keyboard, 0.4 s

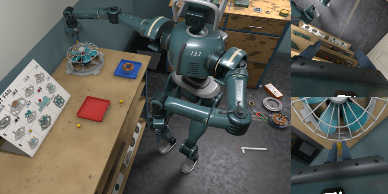R -489 949 1358, 0 100 0, -78 0 -63, 16. L 43 919 609, 0 100 1, -4 1 -100, 110. Base. Camera 1065, -1 75 66, 100 2 0

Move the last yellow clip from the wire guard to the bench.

R> r9 x15
